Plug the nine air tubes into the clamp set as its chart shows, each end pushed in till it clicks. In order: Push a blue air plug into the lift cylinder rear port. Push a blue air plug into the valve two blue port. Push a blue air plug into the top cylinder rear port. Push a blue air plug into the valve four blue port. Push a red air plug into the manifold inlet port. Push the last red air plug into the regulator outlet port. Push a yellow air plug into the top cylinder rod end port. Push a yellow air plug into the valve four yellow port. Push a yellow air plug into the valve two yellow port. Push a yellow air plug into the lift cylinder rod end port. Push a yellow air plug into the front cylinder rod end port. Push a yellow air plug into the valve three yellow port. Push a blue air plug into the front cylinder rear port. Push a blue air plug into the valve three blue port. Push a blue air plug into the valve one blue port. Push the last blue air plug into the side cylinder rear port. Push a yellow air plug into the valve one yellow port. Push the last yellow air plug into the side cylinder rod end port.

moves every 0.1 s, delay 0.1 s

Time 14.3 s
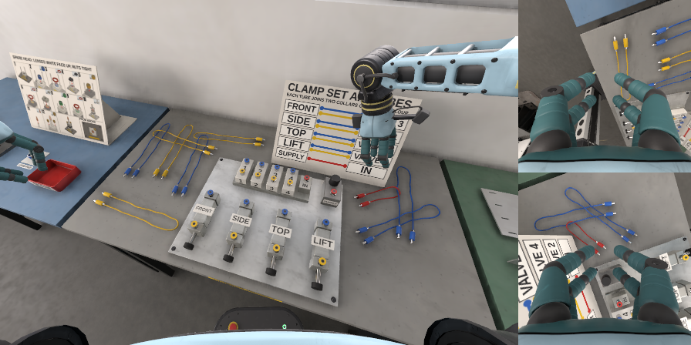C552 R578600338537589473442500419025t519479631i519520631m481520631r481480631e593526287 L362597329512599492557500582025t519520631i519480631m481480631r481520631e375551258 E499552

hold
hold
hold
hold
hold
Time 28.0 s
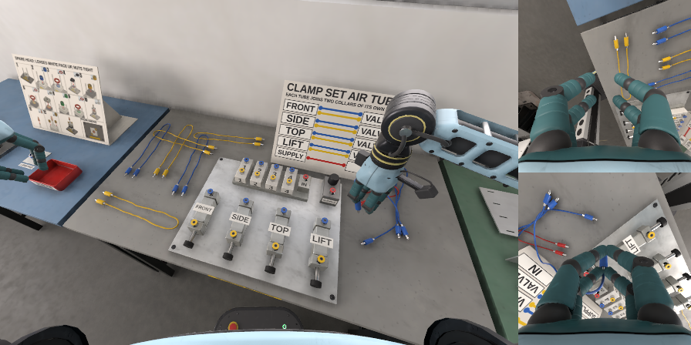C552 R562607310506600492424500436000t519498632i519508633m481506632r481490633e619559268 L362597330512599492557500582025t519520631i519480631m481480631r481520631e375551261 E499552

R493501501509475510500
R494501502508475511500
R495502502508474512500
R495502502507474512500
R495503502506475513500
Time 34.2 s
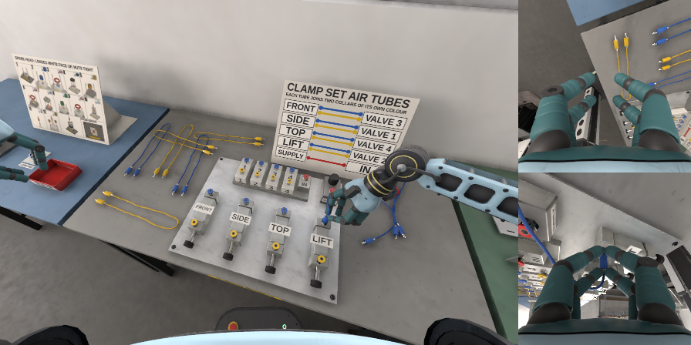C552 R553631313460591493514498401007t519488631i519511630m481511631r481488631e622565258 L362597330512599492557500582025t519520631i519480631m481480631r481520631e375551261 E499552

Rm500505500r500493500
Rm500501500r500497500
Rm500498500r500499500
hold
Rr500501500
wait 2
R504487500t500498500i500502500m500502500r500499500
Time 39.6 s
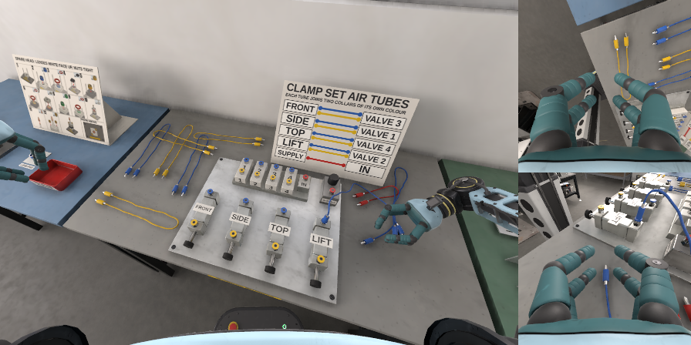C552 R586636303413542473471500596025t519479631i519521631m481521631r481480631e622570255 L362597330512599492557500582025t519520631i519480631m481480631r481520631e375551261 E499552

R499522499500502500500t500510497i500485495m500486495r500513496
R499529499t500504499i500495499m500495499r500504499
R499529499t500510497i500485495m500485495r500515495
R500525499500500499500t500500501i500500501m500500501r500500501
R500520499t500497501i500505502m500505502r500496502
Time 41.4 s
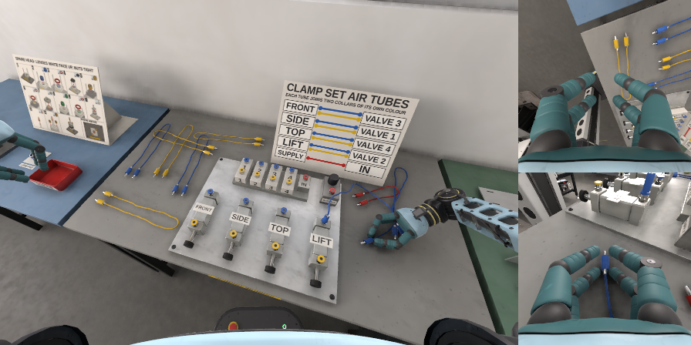C552 R586649304413542475472500596009t519487631i519513631m481514632r481486632e618578260 L362598330512599492557500582025t519520631i519480631m481480631r481520631e375551261 E499552

Rt500504500i500496500r500506499
Rt500504500i500495500m500494499r500506499
Rt500505500i500495500m500498499r500502499
Rt500505500i500495500
Rt500502499i500496498m500493497r500507497
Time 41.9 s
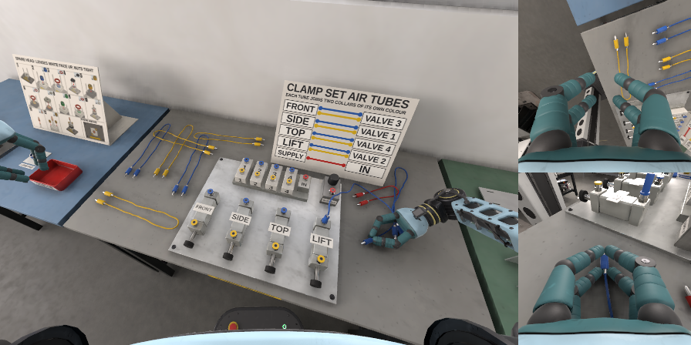C552 R586649304413542475472500596000t519493631i519507631m481512632r481489632e618578260 L362598330512599492557500582025t519520631i519480631m481480631r481520631e375551261 E499552

R500499498t500503497i500493496m500489496r500510496
R501495498t500501498i500497497m500492497r500507497
R501487499t500505498i500493497m500490497r500509497
R501478499t500506498i500491496m500488496r500511496
R500478499t500507498i500489496m500487495r500512496
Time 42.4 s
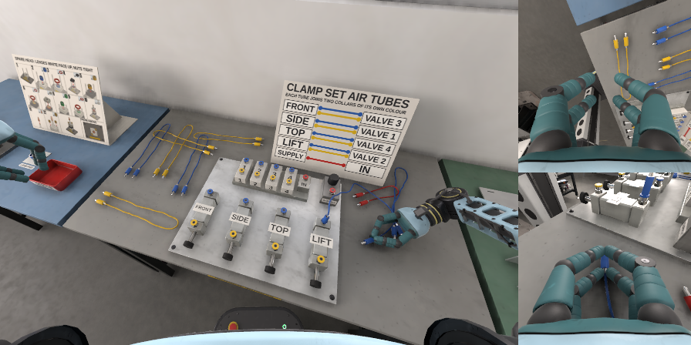C552 R586646303413543475472500596000t519494630i519506630m481509631r481492631e619576258 L362597330512599492557500582025t519520631i519480631m481480631r481520631e375551260 E499552

R500484499t500507497i500488495m500486494r500513494
Rt500508496i500487494m500484493r500515493
Rt500509496i500486493m500483492r500516493
Ri500485492m500482491r500517491
Rt500510495i500484491m500481490r500518491
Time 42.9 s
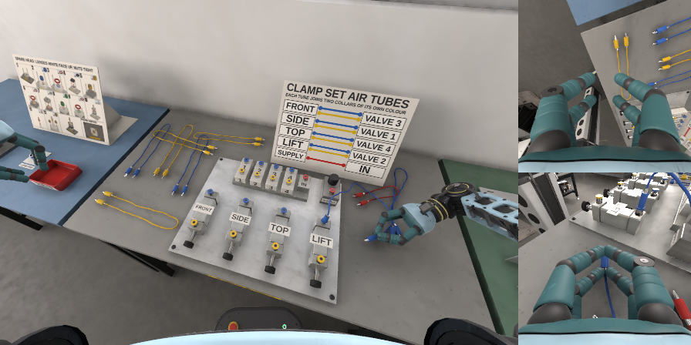C552 R586642304413543475472500596000t519494630i519505631m481509632r481492631e620574257 L362597330512599492557500582025t519520631i519480631m481480631r481520631e375551261 E499552

Rt500511494i500483490m500480489r500519490
R500499498i500482490m500479489r500520490
R500492499
R500482499
R498466501
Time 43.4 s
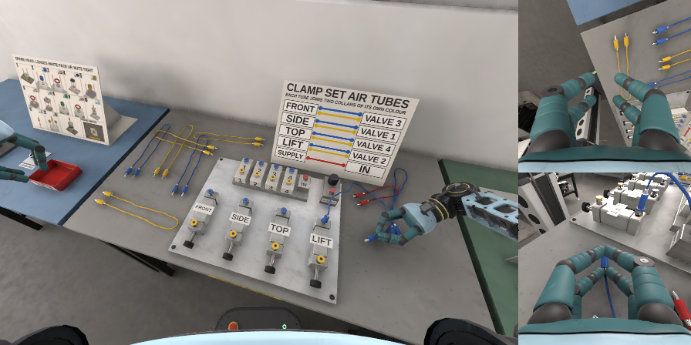C552 R586640303413543475472500596000t519495630i519505630m481508631r481492631e621572256 L362597330512599492557500582025t519520631i519480631m481480631r481520631e375551260 E499552

R495453503
R488447508502495497500
R480448512503490493500
R475458515505485489500
R473468515506482486500e495495520
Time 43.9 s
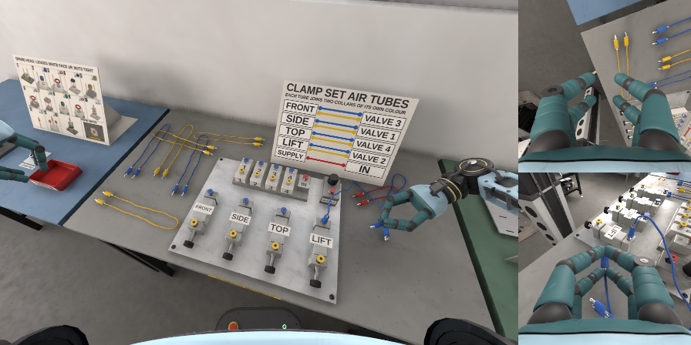C552 R581623307417548470466500594000t519495630i519505630m481509631r481492631e623566253 L362597330512599492557500582025t519520631i519480631m481480631r481520631e375551261 E499552

R473477515508480485500e492498526
R472480516509479485500e490498528
R470483517511479485500
R468483518511479486500
R466485519512479487500
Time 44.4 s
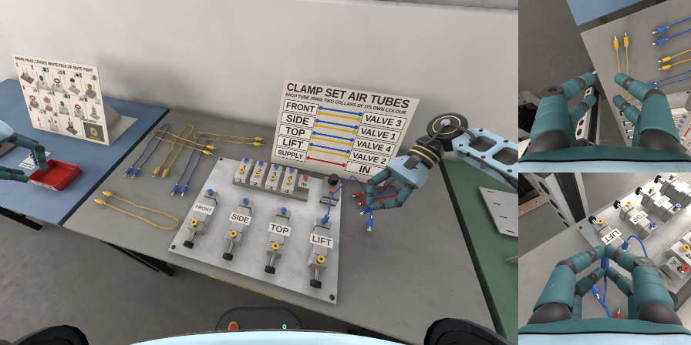C552 R569613314444569455438500578000t519495630i519505630m481509631r481493631e619564265 L362597330512599492557500582025t519520631i519480631m481480631r481520631e375551260 E499552

R464486520513480487500
R462488521514480488500
R461489523515480489500
R460490523515479490500
R460491524516479491500
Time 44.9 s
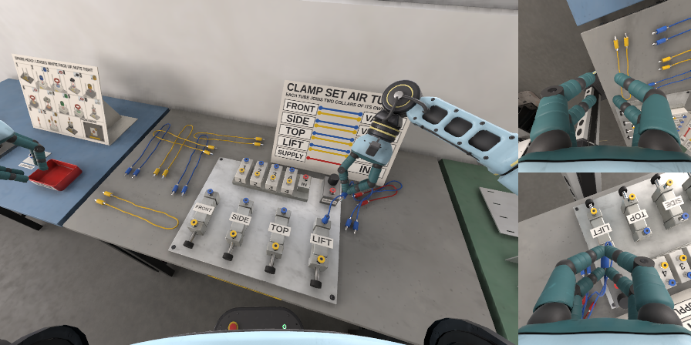C552 R556609323468584457419500559000t519495630i519505630m481508631r481493631e612564278 L362597330512599492557500582025t519520631i519480631m481480631r481520631e375551260 E499552

R460492524517479492500
R460494525517479493500
R460495525518479494500
R461496525518479495500
R462497524519480496500
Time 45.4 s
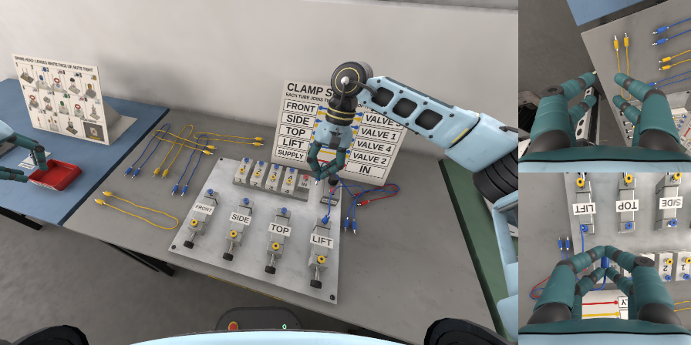C552 R540606334490595471405500532000t519495630i519505630m481509631r481493631e598561292 L362597330512599492557500582025t519520631i519480631m481480631r481520631e375551260 E499552

R463499524519480497500
R465500524519480498500
R467500523519479499500
R469501522519479501500
R471502521519479502500
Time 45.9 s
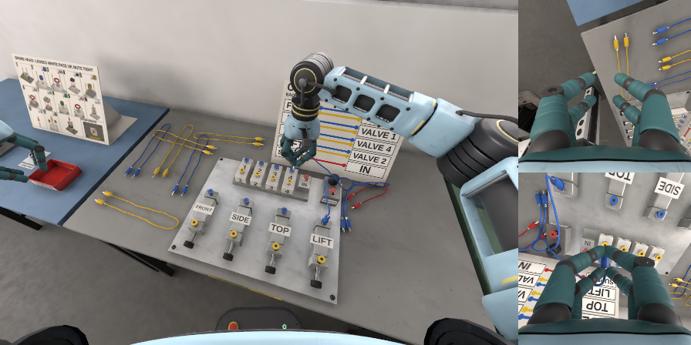C552 R525606346500600495400500502000t519495630i519505630m481509632r481493631e585558300 L362597330512599492557500582025t519520631i519480631m481480631r481520631e375551260 E499552

R474503520519479503500
R476504519519479504500
R479505517518479505500
R481507516518479506500
R483508516518479507500
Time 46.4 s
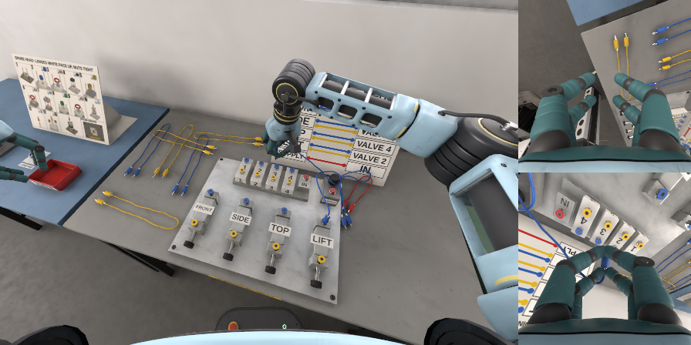C552 R513608356493597522405500470000t519495630i519505630m481508631r481493631e581559301 L362597330512599492557500582025t519520631i519480631m481480631r481520631e375551260 E499552

R483510516517479508500
R484517515513484507500
R486524512509489505500
R491526508505494503500
R496524504
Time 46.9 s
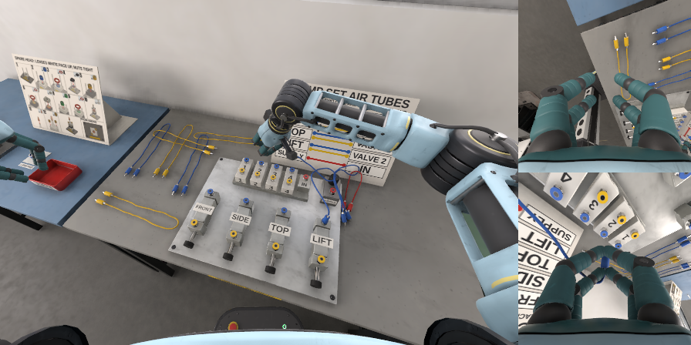C552 R506615362479591536414500450000t519495630i519505630m481508631r481493631e581564301 L362597330512599492557500582025t519520631i519480631m481480631r481520631e375551260 E499552

R500516500
hold
hold
hold
R501500499
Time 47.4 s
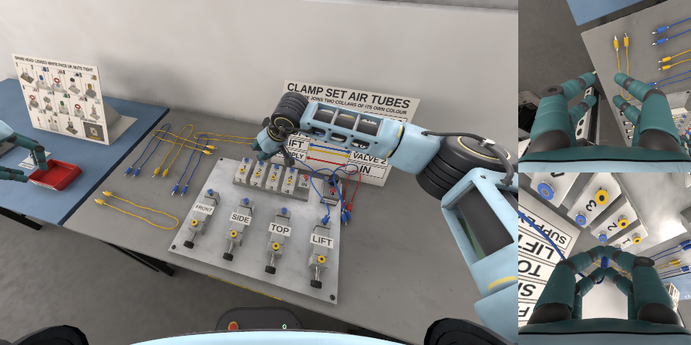C552 R505619363478591536414500449000t519495630i519505630m481508631r481493631e581566300 L362597330512599492557500582025t519520631i519480631m481480631r481520631e375551260 E499552

hold
hold
hold
hold
hold
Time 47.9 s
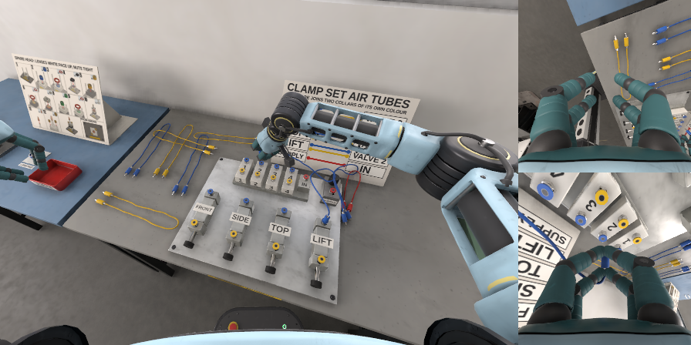C552 R505619363478591536414500449000t519495630i519505630m481506631r481494631e581566300 L362597330512599492557500582025t519520631i519480631m481480631r481520631e375551260 E499552

hold
hold
R502504499504500501500
R502509500508500502500r500518490
R503513500512500502500
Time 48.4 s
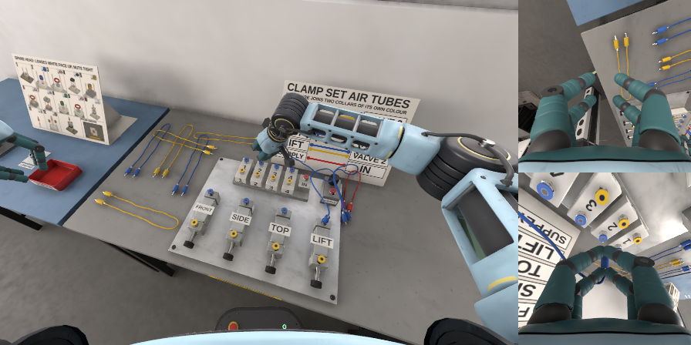C552 R506620363478590538414501449000t519495630i519505630m481507631r481494631e582566300 L362597330512599492557500582025t519520631i519480631m481480631r481520631e375551260 E499552

R503514500513500502500
R502514499e506506496
R501514498505500501500
R501512498
R501510498
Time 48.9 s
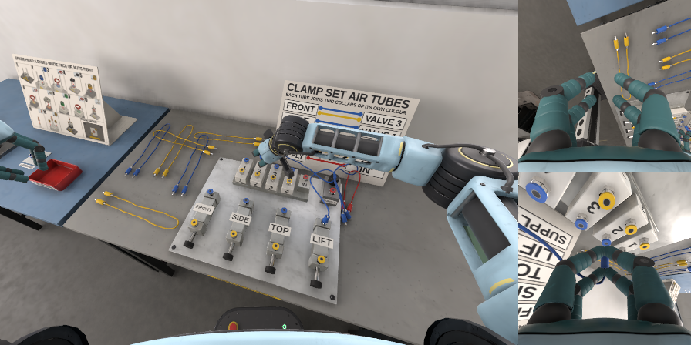C552 R506626363477584549414506449000t519495630i519505630m481507631r481494631e585570298 L362597330512599492557500582025t519520631i519480631m481480631r481520631e375551260 E499552

R501509499
R501508499
hold
hold
hold
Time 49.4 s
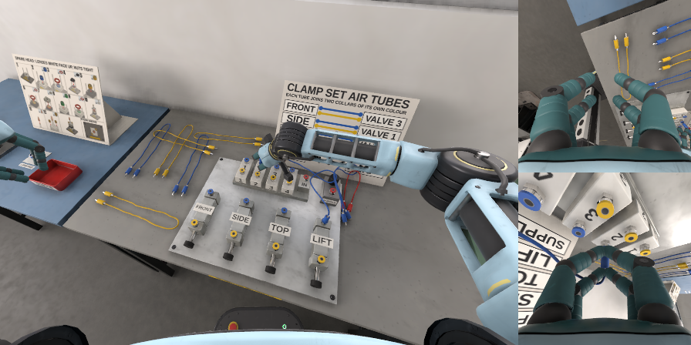C552 R506629363476584549414506449000t519495630i519505630m481507631r481494631e585571298 L362597330512599492557500582025t519520631i519480631m481480631r481520631e375551260 E499552

hold
R501506500t500518490i500473482m500471481r500528481
R501511499t500526482i500463469m500461468r500538468
R502516499t500526482i500462468m500460467r500539467
R502517499t500526482i500462467m500460466
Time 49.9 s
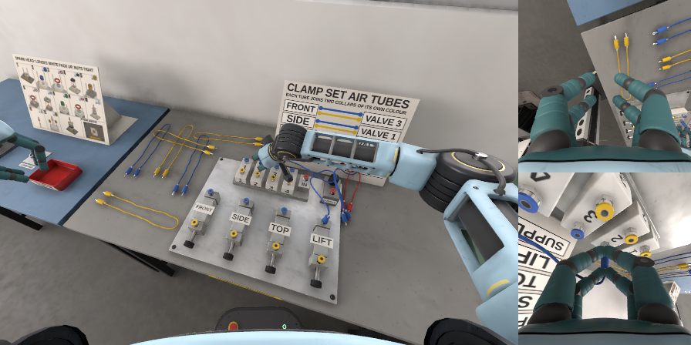C552 R506630364476583550414506449000t519496629i519505630m481506631r481494631e584572298 L362597330512599492557500582025t519520631i519480631m481480631r481520631e375551261 E499552

R502516500
R501511500
R501506500
R501501500t500525483i500462468m500461467
R501500500t500517489i500471479m500470478r500530478
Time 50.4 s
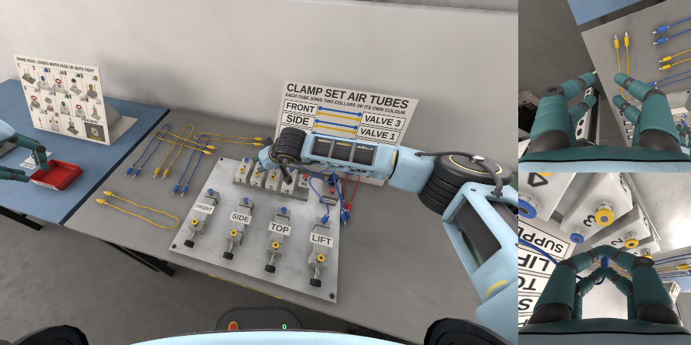C552 R506632364476583551414506449000t519496629i519505630m481506631r481494631e584573299 L362598331512599492557500582025t519520631i519480631m481480631r481520631e375551262 E499552

R501500500t500501498i500493495m500491494r500509494
Rt500489502i500510501m500508500r500491500
Rt500488502i500512501m500511501r500488501
Rm500513501r500487501
Rr500489501
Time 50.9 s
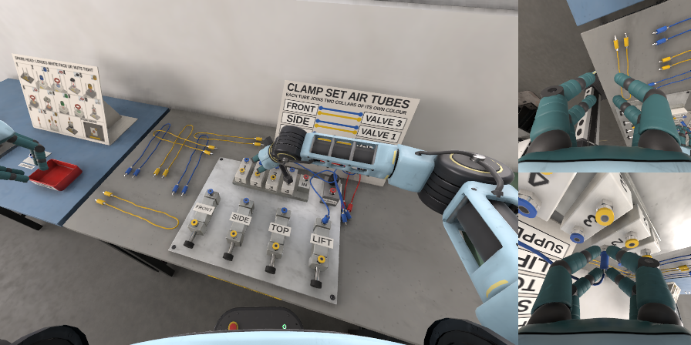C552 R506632363476584549414506449010t519486631i519512631m481513631r481487631e584573298 L362597330512599492557500582025t519520631i519480631m481480631r481520631e375551260 E499552

Rm500503500
Rr500495500
Rm500498500
hold
Rr500499501
Rr500500501
hold
Rr500501501
hold
Rr500501500
R502499500r500501500
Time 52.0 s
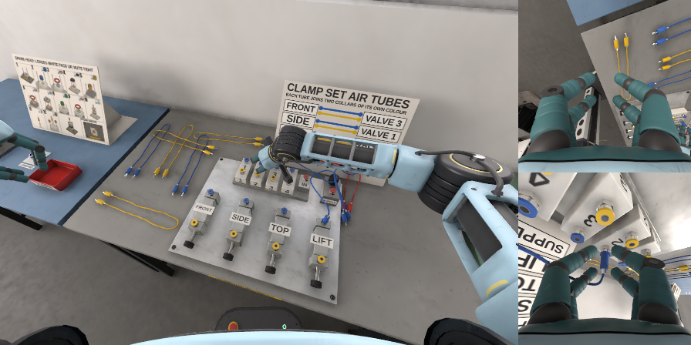C552 R506631363477584549414506449018t519483631i519517631m481517631r481481632e584573298 L362597330512599492557500582025t519520631i519480631m481480631r481520631e375551260 E499552

Rr500501500
Rr500501500
Rr500501500
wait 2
R503487494t500498500i500502500m500502500r500498500
R508474489499500500500r500497500
R520458483496498498500i500502500e521477496
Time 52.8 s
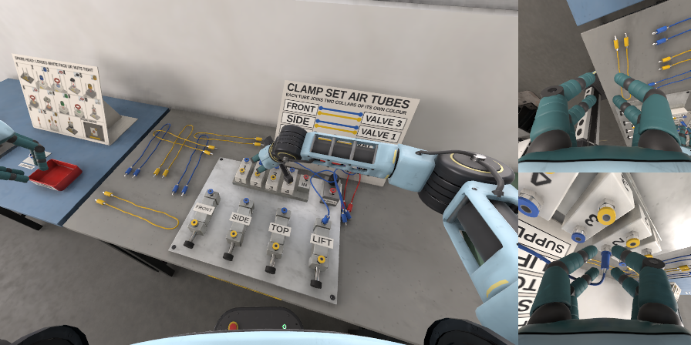C552 R507630363477584549414506449019t519482631i519517631m481518631r481483631e586571297 L362598330512599492557500582025t519520631i519480631m481480631r481520631e375551260 E499552

R534451479491496495500t500498500i500503500m500503500r500495500e527470493
R550452478485493491500m500502500e531467489
R561460478481492488500r500498500
R569469478479491487500
R573475479480491487500r500501500
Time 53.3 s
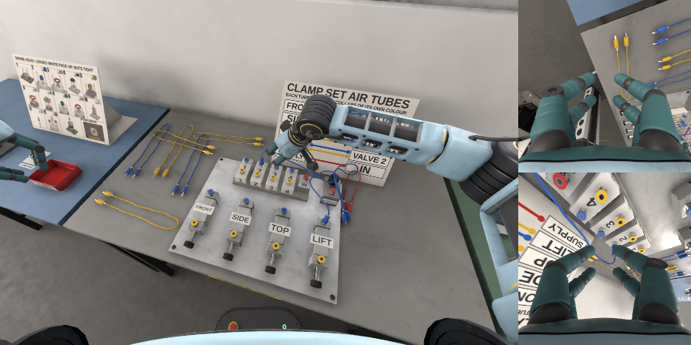C552 R523612354482592534418505443025t519480631i519520631m481520631r481478631e598560292 L362597330512599492557500582025t519520631i519480631m481480631r481520631e375551260 E499552

R576480479481491487500
R577483479482492487500
R578485479482492486500
R577487479483492486500
R577488479482492484500
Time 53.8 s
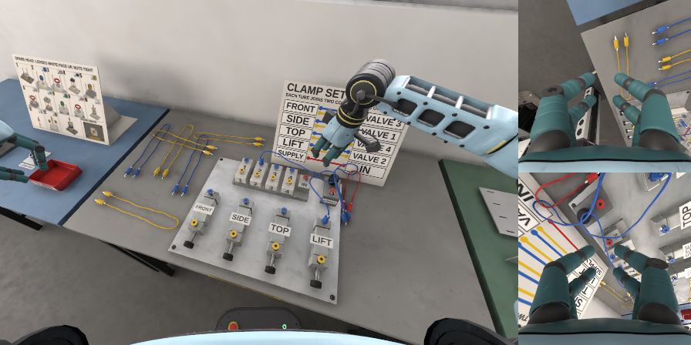C552 R551605346495599510426503433025t519480631i519521631m481520631r481479631e607556285 L362598330512599492557500582025t519520631i519480631m481480631r481520631e375551260 E499552

R576490480482492483500
R571491482481491480500
R562493484480491479500e497487502
R546494488482491479500e492485508
R531495492484492481500e487484513
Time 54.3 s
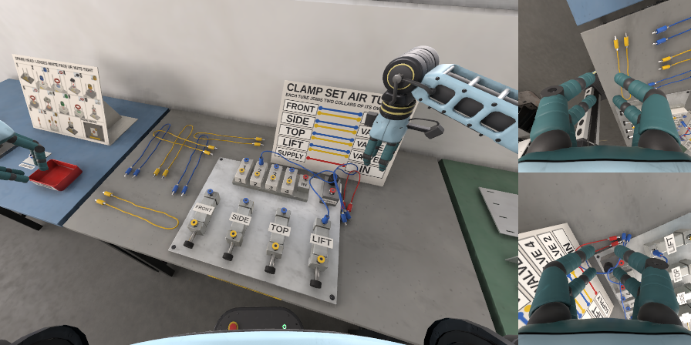C552 R581601337518597486435501424025t519480631i519521631m481520631r481479631e611553280 L362597330512599492557500582025t519520631i519480631m481480631r481520631e375551260 E499552

R517496496490494487500e488486512
R508498498494497492500e491490508
hold
hold
hold
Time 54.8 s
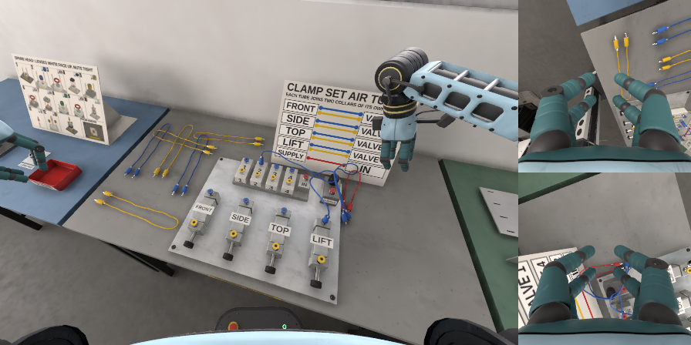C552 R589600335536589473441500419025t519480631i519521631m481520631r481479631e608547283 L362597330512599492557500582025t519520631i519480631m481480631r481520631e375551260 E499552

R501500499
R501500499
hold
R500502498499499502500
R498505496496497505500e498497502
R494516493492495510500e498496501
R488530489488492515500e496500504
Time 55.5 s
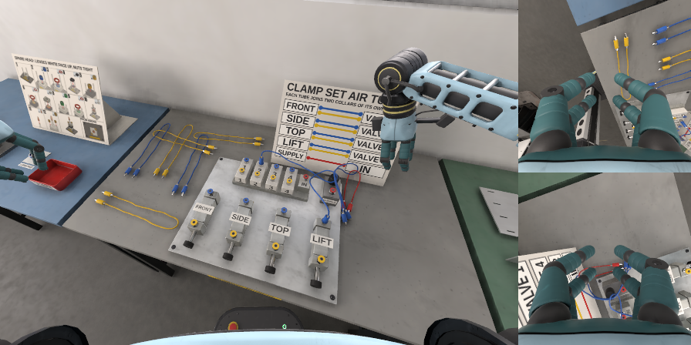C552 R589600335535590472442498419025t519480631i519521631m481520631r481479631e608547283 L362597330512599492557500582025t519520631i519480631m481480631r481520631e375551260 E499552

R483546486485490519500e495510506
R481558484483489520500
R483562485484490518500
R486559489486491516500
R491550492490493512500
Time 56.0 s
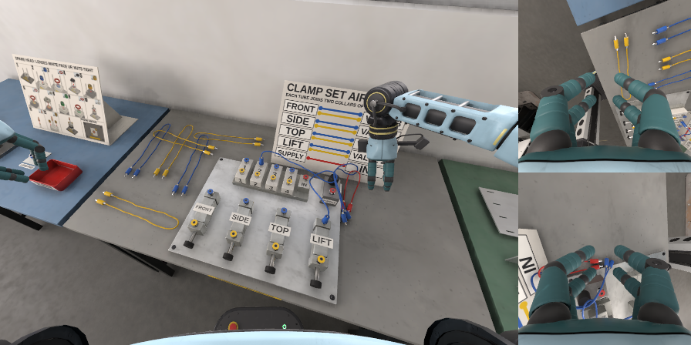C552 R582619330518588457457468416025t519480631i519521631m481520631r481479631e605552286 L362598330512599492557500582025t519520631i519480631m481480631r481520631e375551260 E499552

R495539495
R499527497498498503500
hold
hold
hold
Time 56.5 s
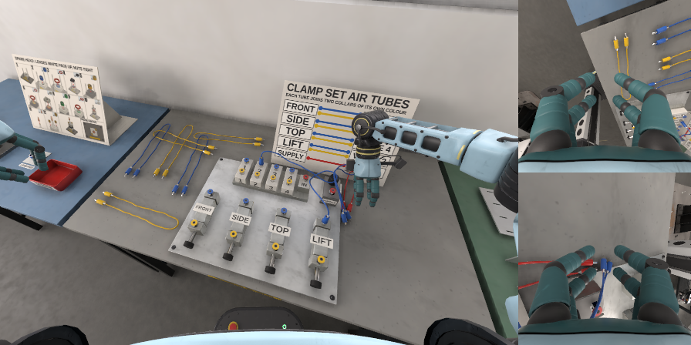C552 R580635328512586450466456417025t519480631i519521631m481520631r481479631e601560290 L362598330512599492557500582025t519520631i519480631m481480631r481520631e375551260 E499552

R500500499
hold
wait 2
R497507497t500503499i500496499m500496499r500504499
R493514495501500500500t500510497i500486496m500486496r500514496
R488521493t500504499i500494499m500494499r500506499
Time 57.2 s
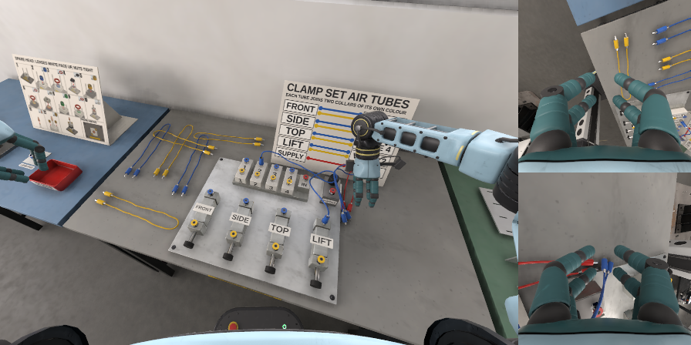C552 R579636328512586450466456417022t519481631i519519631m481519631r481481631e601561290 L362598330512599492557500582025t519520631i519480631m481480631r481520631e375551260 E499552

R487522492t500510497i500485495m500485495r500515495
R488521492t500497502i500505502m500505502r500495502
R490517493
R493512495
R496508496
